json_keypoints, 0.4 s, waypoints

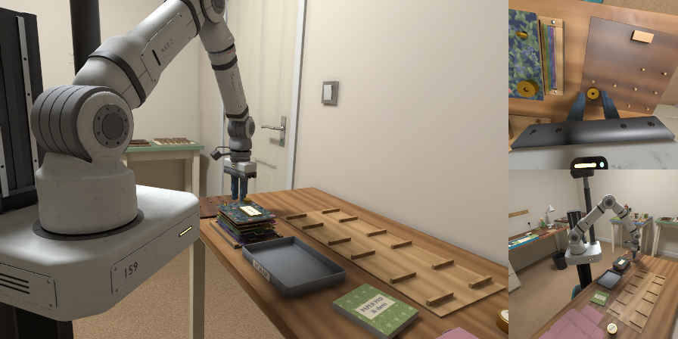R 117 533 48, 0 0 -100, -86 51 0, 30. Base. Camera 477 -403 363, -31 93 -22, 94 32 4
{"arm": {"points": [117.4, 532.9, 168.2, 139.1, 520.0, 48.2, 95.8, 545.9, 48.2]}, "base": [0.0, 0.0, 0.000]}

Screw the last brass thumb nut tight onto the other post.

{"arm": {"points": [119.6, 533.9, 138.7, 141.2, 521.3, 18.7, 98.0, 547.3, 18.8]}}
